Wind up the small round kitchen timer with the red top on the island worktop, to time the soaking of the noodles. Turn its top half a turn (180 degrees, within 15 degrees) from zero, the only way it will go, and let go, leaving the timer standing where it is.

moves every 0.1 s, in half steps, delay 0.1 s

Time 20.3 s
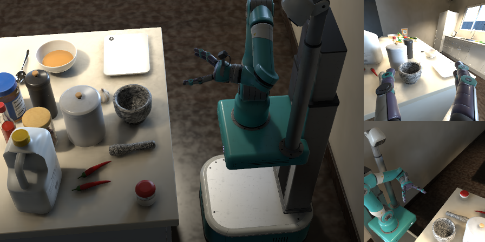C550 R504815575405507530529487595106t500437622i510562623m490562623e559798623

hold
R500496500
R500484500e500484500
R500468500e500466500
R500456500e500456500
R500448500e500458502
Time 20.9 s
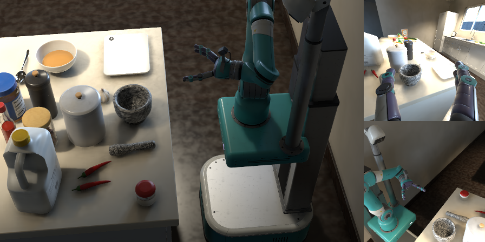C550 R504809575405507530529487595106t500437622i510562623m490562623e559793623

R500448500e500460502
R500456500e500460500
R500462500e500460500
R500462500e500460500
R500462500e500460500
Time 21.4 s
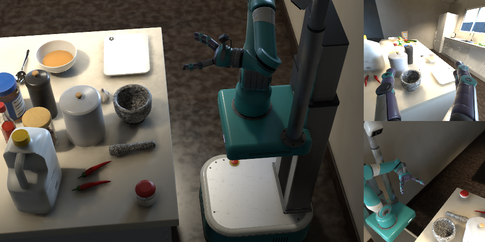C550 R504797575405507530529487595106t500437622i510562623m490562623e559782623

R500462500e500460500
R500464500e500460500
R500474500e500460498
R500488500e500476498
hold
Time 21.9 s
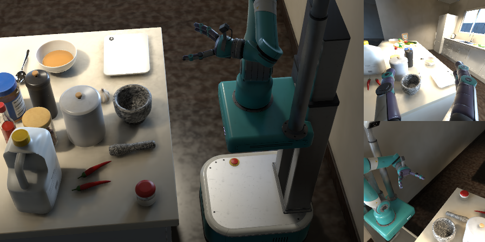C550 R504789575405507530529487595106t500437622i510562623m490562623e559773623

hold
hold
hold
R491506480503494492500t500504500i500496500m500496500
R481516458507488483500t500512500i500488500m500488500
R471526434511480473500
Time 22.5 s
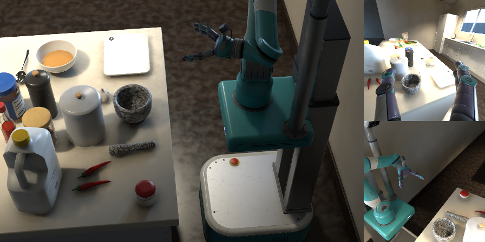C550 R503790574404509528527486595106t500438622i510561623m490561623e559772622

R463532418514474466500t500508502i500494501m500494501
R463536412515470462500t500498499i500500499m500500499
R463538412514466464500t500499499i500499499m500499499
R464538417514462466500t500500498
R465538419512462466500t500507501i500495501m500495501
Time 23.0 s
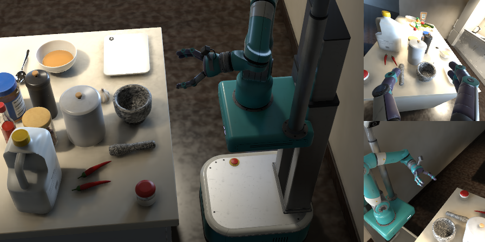C550 R494799552407534510499469595090t500446623i510551623m490551623e559771611

R467538421512460468500t500522501i500483501m500483501
R466538425511458470500t500501500i500501500m500501500
R468540429509458471500i500505499m500505499
R467540431509458473500
R469542432508456475500t500495499
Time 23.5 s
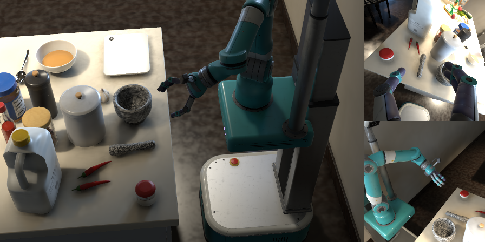C550 R485810531422560485457465583078t500454623i510546624m490546624e556771600

R471542436506454475500
R472540440504454476500
R472540442502454478500
R471542444501452480500
R472544448499452482500
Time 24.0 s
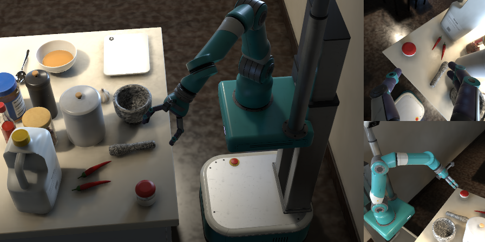C550 R478822514448577463421474556086t500449622i510550623m490550623e545774588

R474544451497452481500
R476544453495452481500
R477546455493452483500
R479546460489452484500
R482540466488458488500
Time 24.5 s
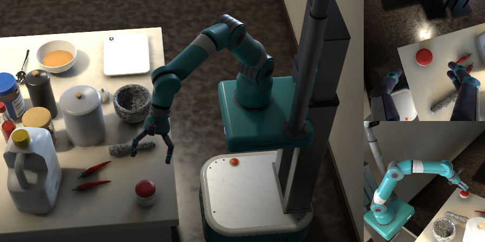C550 R472834500482583447402490517086t500449622i510550623m490550623e528784577

R486532473490466490500
R491524480491474492500
R492518488493482493500
R497510495497490495500
R500504498
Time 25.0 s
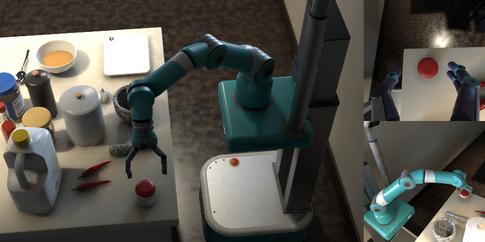C550 R469843494507579439401500488086t500449622i510550623m490550623e515797571

hold
hold
R497508495502500500500t500505500i500495500m500495500
R493516491506500501500t500506500i500494500m500494500
R492528486508500501500
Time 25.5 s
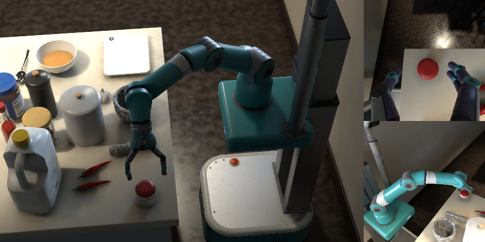C550 R468844493508579440401500487082t500451622i510548623m490548623e514799569

R492534486510500502500i500494500m500494500
R493536491510500502500i500494500m500494500
R495536493510500502500t500502500i500494500m500494500
R498532498510500502500t500503500i500494500m500494500
R500526500508500501500t500504500i500494500m500494500
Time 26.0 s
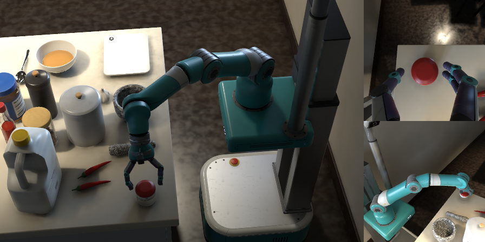C550 R467853490507585447401500487069t500456622i510539623m490539623e512807564

R500518500506500501500t500504500i500495500m500495500
R500514500504500501500t500504500i500495500m500495500
Rt500504500i500495500m500495500
Rt500504500i500495500m500500501
Rt500499500i500501500m500501500
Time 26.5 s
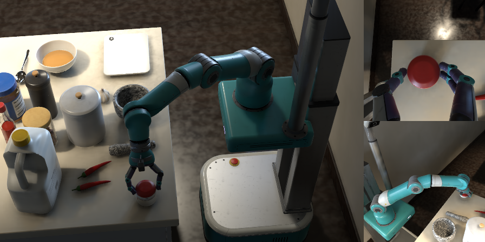C550 R467857490506587450401500487059t500460622i510533623m490534623e511808563

Rt500510499i500492499m500491499
R500500500t500522497i500484497m500482497
Rt500530493i500476495m500476495
Ri500478495
Rt500531492i500476494m500475494
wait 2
R500504500
R500506500
R500510500500504500500
R500510500502512498500
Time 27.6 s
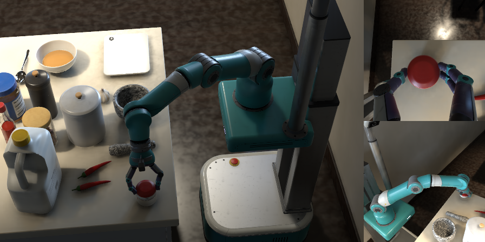C550 R467857490506586450401500487054t500463622i510531623m490532623e512807564

R502512500502522498500
R502512500500532498500
R502512500500538498500
R502514500502540498500
R502514500502538498500
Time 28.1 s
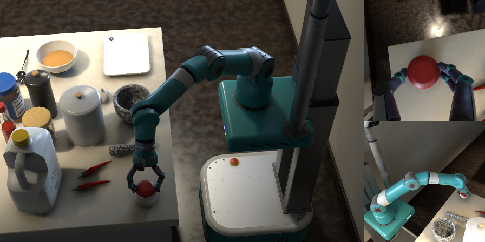C550 R467857490493586450401500513054t500463622i510531623m490532623e517800565

R502512500502538498500
R502514500502540498500
R502514500502540498500
R502514500502540498500
R502514498500540498500
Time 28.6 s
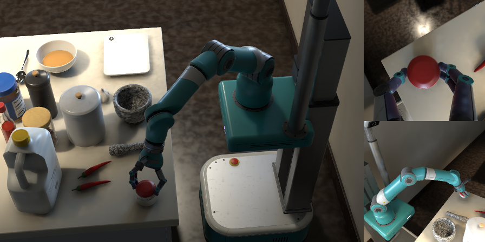C550 R467857491476586456412499547054t500463622i510531623m490532623e523796565

R502514498500540498500
R502514498502538498500
R502514498502540498500
R502514498500540498500
R500514500500540498500
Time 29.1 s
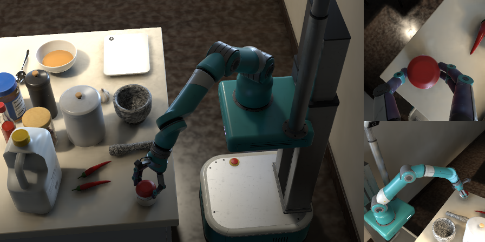C550 R467857491463586466431499573054t500463622i510531623m490532623e526795562

R500514498502540498500
R500514498502540498500
R500514498500540498500
R500514498500540498500
R500516498500540498500
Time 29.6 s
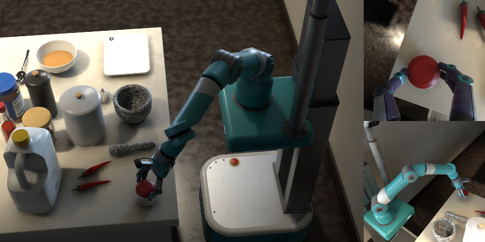C550 R468857491453586481461500592054t500463622i510531622m490532623e528799557

R500514498500536498500
R500514498500528498500
R500516500500518498500
hold
hold
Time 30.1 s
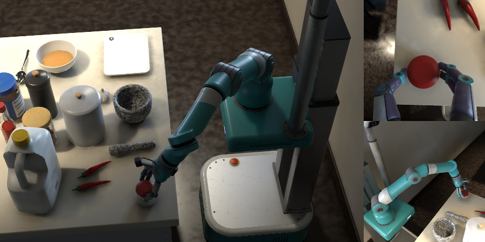C550 R468857491450586494488500599054t500463622i510531622m490532623e528806552

R498506500t500524496i500482497m500482497
R500510500t500508499i500494499m500494499
Rt500499500i500501500m500501500
R500508500t500498500i500502500m500502500
Rt500498500i500503500m500503500
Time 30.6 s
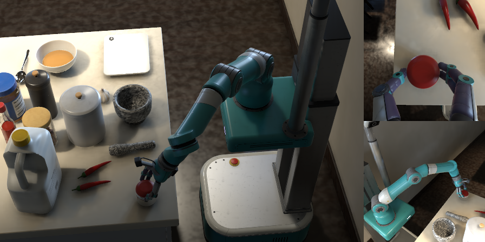C550 R468858491450586494489500599056t500461622i510532622m490532623e528807551

R500500500500498500500t500497500i500503500m500504500
R500498502500486500500t500494500i500509500m500508500
R498498502500470500500t500496500
R498498502500452500500t500499500i500505500
R498500502498436500500t500501500m500502500
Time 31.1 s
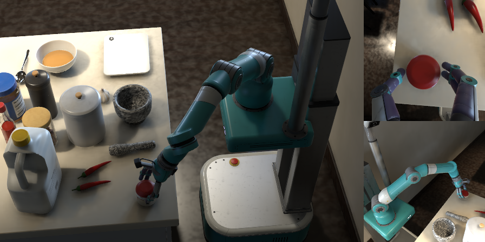C550 R468858491451587489478499598070t500456622i510540623m490540623e528804554

R497500504498430498500
R497500504498430498500
R498500502498430500500
R496500501498430500500
R496498501498428500500
